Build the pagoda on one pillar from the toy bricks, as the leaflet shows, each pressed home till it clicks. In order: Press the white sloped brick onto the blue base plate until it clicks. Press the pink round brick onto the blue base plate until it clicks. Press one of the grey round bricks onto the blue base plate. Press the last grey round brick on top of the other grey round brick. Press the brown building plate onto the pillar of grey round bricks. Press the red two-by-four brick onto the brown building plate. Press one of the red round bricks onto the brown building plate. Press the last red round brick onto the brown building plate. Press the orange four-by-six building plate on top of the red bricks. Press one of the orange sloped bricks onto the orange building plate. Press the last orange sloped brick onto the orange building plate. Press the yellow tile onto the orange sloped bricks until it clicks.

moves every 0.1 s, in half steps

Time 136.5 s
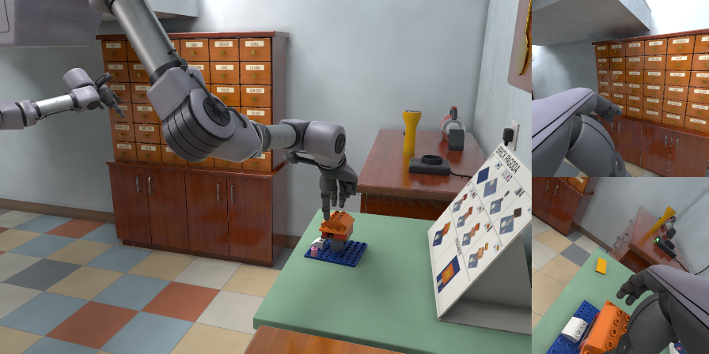C518 R538598499502600501544498590078t515501624i525594625m505594625r488542560l473539554e470534421 L363555646546575548541530414096t515512623i526395624m505394625r484394622l460398603e307544535

R500460500t500501500i500498500m500498500r500499505l500499504 L500500500
Rr500498504l500499504
Rl500499502
hold
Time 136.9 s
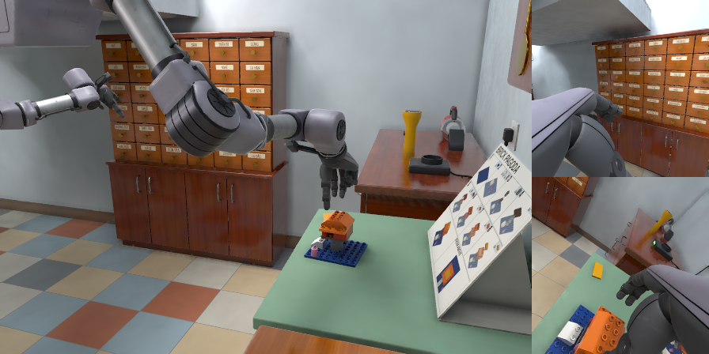C518 R537593499502600501544498590075t515501624i525592625m505592625r489540565l473538559e472531419 L363555646546575548541530414096t515512623i526395624m505394625r484394622l460398603e307544535

B501500500
B509503500
B523507499
B539512498
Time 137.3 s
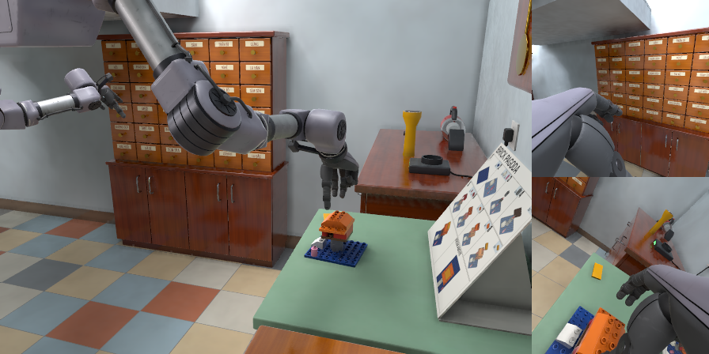C518 R538593502502600501544499590075t515501624i525592625m505592625r489540566l473538559e473531422 L364555649546575548541530414096t515512623i526395624m505394625r484394622l460398603e308544539

B549515498
B554517497
B551516498
B541513498
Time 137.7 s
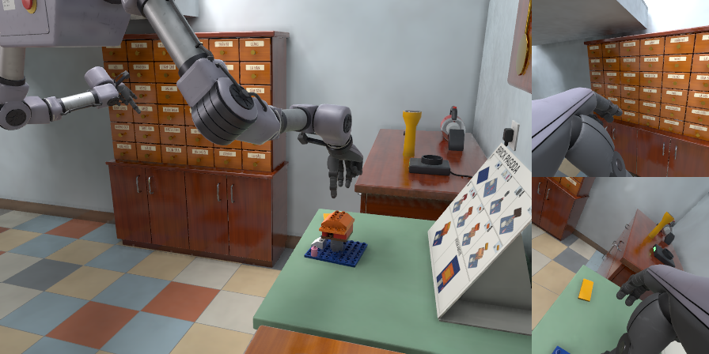C518 R546593522502600501544498590075t515501624i525592625m505592625r489540566l473538559e479531442 L372555671546575548540531414096t515512623i526395624m505394625r484394622l460398603e315544559

B528508499
hold
hold
hold
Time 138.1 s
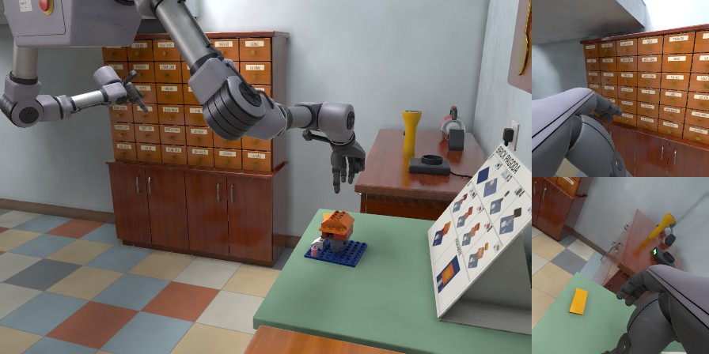C518 R548593529502600501545498589075t515501624i525592625m505592625r489540566l473538559e482531449 L375555677546575548540530413096t515512623i526395624m505394625r484394622l460398603e318544567

hold
hold
hold
hold
